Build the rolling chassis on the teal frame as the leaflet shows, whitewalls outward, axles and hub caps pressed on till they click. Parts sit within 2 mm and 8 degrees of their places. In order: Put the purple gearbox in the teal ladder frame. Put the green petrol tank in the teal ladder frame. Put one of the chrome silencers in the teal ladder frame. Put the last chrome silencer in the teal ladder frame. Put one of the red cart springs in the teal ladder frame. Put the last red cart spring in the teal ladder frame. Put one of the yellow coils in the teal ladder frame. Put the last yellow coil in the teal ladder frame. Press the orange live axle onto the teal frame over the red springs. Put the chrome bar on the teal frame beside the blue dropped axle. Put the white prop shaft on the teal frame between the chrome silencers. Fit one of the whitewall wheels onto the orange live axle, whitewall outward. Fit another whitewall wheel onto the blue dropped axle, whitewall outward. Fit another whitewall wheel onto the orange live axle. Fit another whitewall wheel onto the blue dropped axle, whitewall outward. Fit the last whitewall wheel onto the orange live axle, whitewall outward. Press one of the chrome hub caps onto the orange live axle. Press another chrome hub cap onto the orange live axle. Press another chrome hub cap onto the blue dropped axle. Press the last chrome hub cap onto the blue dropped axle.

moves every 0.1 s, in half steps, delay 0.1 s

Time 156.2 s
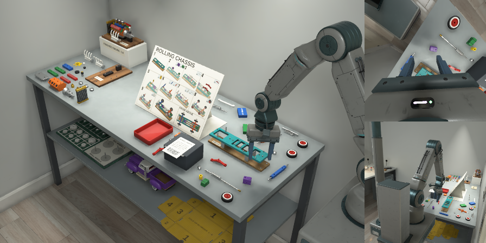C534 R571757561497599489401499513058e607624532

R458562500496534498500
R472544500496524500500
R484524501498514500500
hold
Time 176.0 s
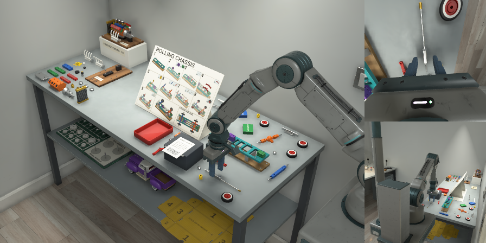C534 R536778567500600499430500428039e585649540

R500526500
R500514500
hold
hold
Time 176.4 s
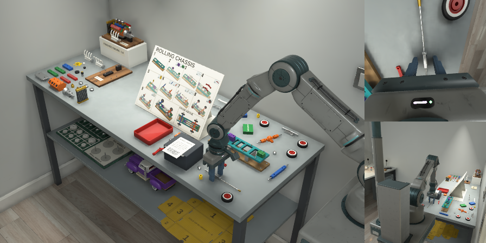C534 R536782567500600500430500428039e583652541

R500498500500500500468
hold
R500500500
hold
hold
R500500500500500500497
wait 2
R500482500e512488501
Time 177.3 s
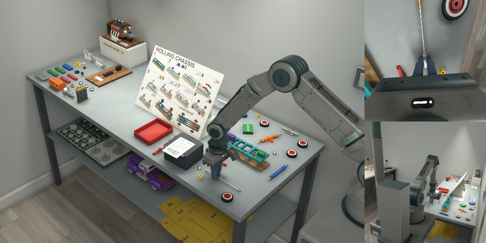C534 R536781567500600500430500428010e583652541

R504462504
R519452525
R535454548
R552460573
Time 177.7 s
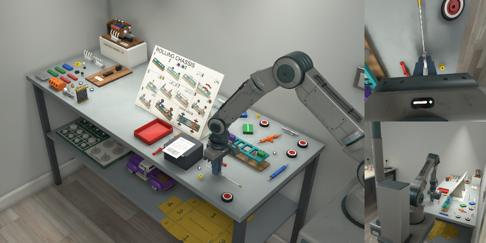C534 R538774571500600500430500428010e589647542

R563464588
R569468592
R565470590
R556476577
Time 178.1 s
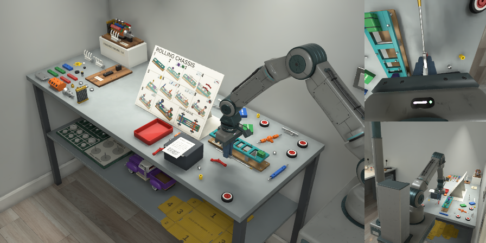C534 R551767589500600499430500428010e601644550

R544484563
R528500540
R513514519
R504516506
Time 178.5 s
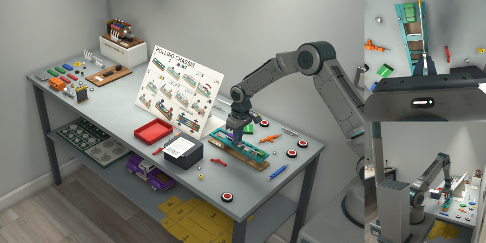C534 R559765600500600499430499428010e605646554

hold
hold
hold
hold
hold
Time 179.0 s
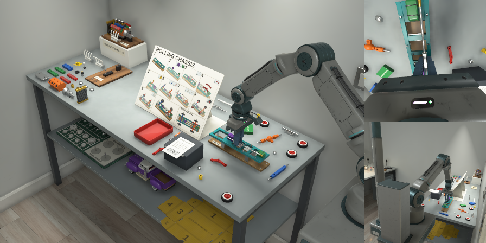C534 R559766601500600499430500428010e605647554

hold
R500504500
R498508500500502500500
R498510500
R500510500
R502510500
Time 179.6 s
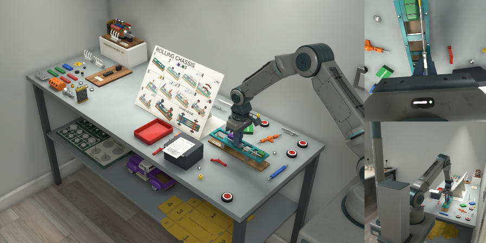C534 R559768601500600499430500429010e604648554

R500510500
R500508500
hold
hold
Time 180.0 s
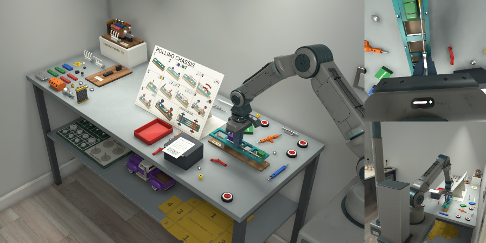C534 R559769601500600499430500429010e604649555

hold
hold
R500502500500500500513
hold
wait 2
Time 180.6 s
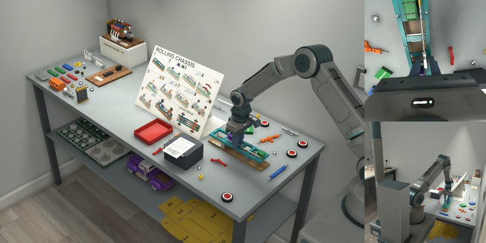C534 R559769601500600499430500429023e604649555

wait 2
R500482500
R502460500500502500500
R516436497500514500500
R533422492500530500516
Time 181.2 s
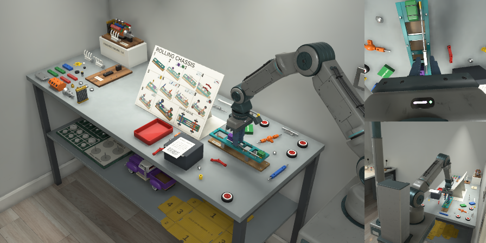C534 R560762601500600499427500432023e606644552

R553412487498548502500
R567406482498562502500
R577404480496568500500
R577404480496570500500
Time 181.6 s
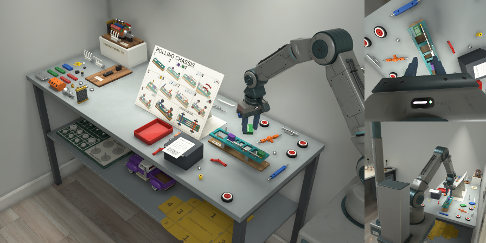C534 R573742598499600499406499467039e615628542

R575404482496570500500
R575404482496570500500
R575404480494568500500
R573410480494566500500
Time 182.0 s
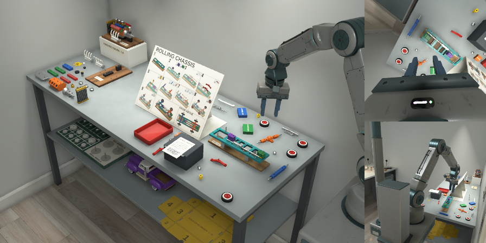C534 R591719594497600497403498523039e624616528

R563422484496556498500
R549436487496546498500
R535454492496534500500
R524470497498522500500
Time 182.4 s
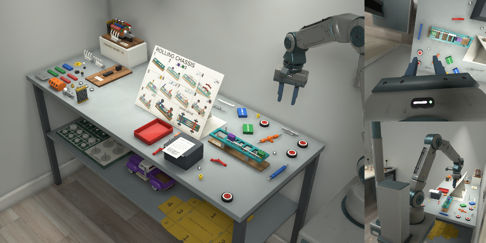C534 R600708591497600495414500550039e629610519

R512486499
R502496498500502498500
R500500500
hold
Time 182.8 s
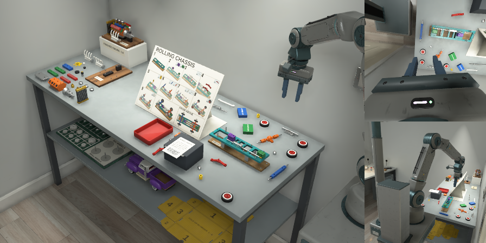C534 R601706591497600495416500554039e630610517

hold
hold
B500500502
B500500508
B500500518
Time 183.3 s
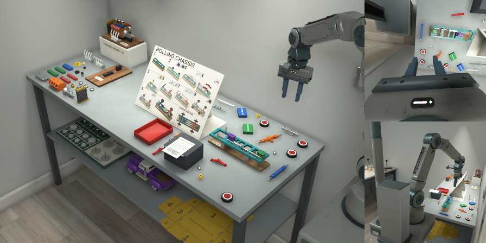C534 R601706591497600495415500553039e630610517

B500500530
R498500498 B500500540
R498500498 B500500548
R498500498 B500500555
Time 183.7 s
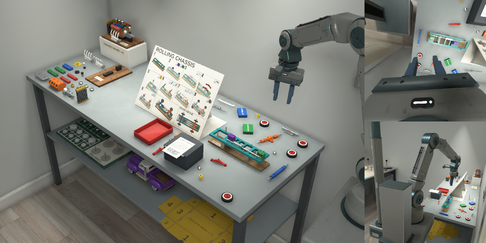C534 R589706584498600495410500544039e625610514

B500500561
B500500568
B500500574
R498500500 B500500579
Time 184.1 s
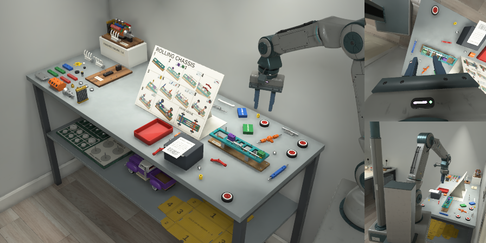C534 R569706569499600495403500526039e618610508

B500500582
B500500584
B500500585
B500500585
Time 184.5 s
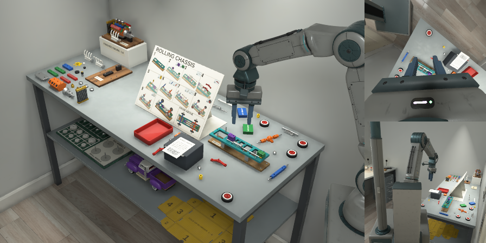C534 R548706546500600495400500502039e611610498

B500500584
B500500582
B500500578
B500500573
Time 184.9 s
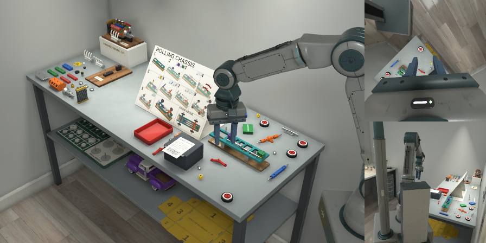C534 R534706518501600495402500479039e606610486

B500500567
B500500560
B500500553
R502500502 B500500544
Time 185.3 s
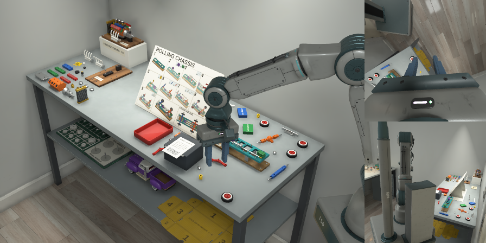C534 R528706495502600495408500461039e604610477

B500500535
B500500525
B500500516
R500500502
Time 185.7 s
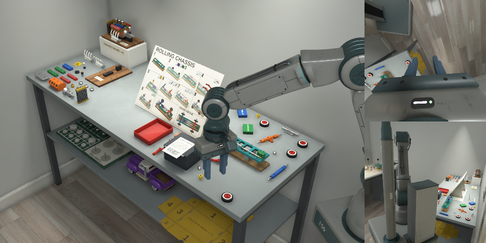C534 R526706485503600495411500454039e604610473

B505500501
B513500499
B522500499
B531500499
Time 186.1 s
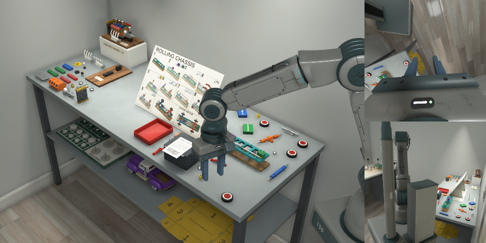C534 R522706484503600495411500454039e600610472

B540500499
R498500500 B547500500
B554500500
B560500500
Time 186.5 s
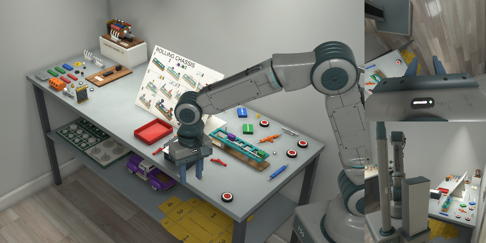C534 R504706479503600495411500454039e582610467

B565500500
B568500499
B571500499
B572500499
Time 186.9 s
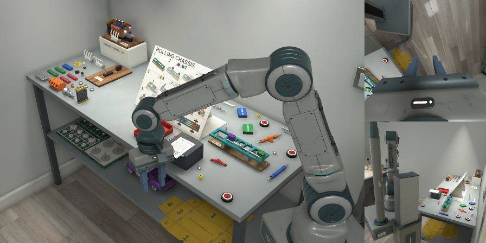C534 R476706472503600495411500454039e554610460

B572500500
B571500500
B568500500
B565500499
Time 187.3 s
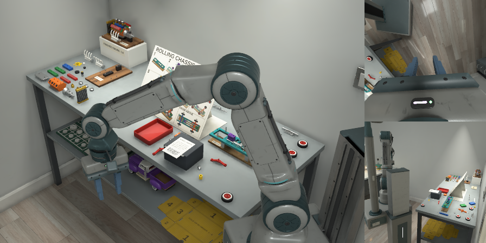C534 R447706464503600495411500454039e525610452

B560500499
B554500499
B547500500
B540500500
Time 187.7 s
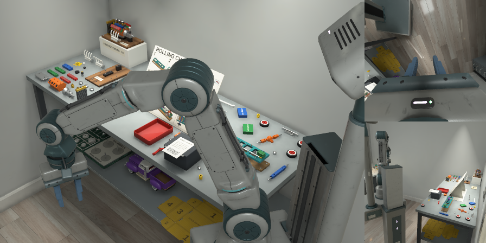C534 R425706459503600495411500454039e503610446

B532500500
B523500500
B513500500
hold
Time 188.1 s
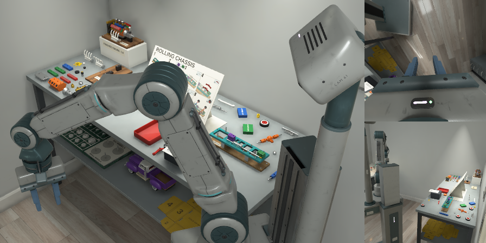C534 R414706456503600495411500454039e493610444

B503500497
B506500493
B510500487
B514500482
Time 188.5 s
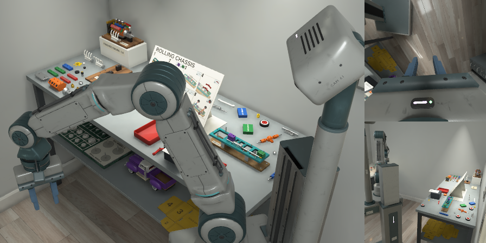C534 R413706457503600495410500456039e490610444

B518500478
R500500502 B522499474
B525499469
B529499465
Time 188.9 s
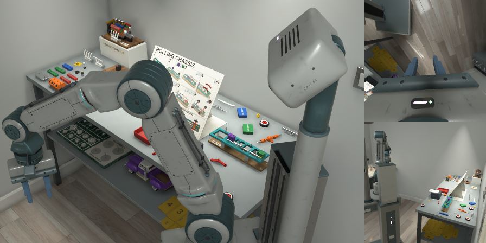C534 R406706466502600495407500463039e482610446

B532499462
B536499457
R498500500500502500500 B539498452
R500500502 B543498448
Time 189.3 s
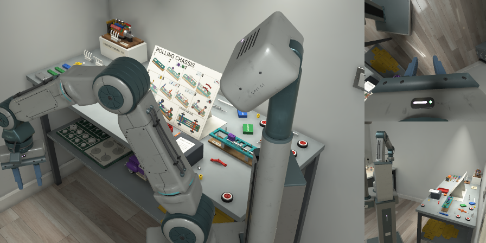C534 R395706479502600495403500475039e469610451

B546498445
B549497443
B551497438
B554496435
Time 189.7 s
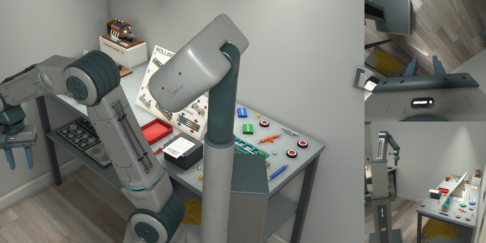C534 R384706501501600495400500492039e451610460

B557496433
B559496430
B561496428
B564495425
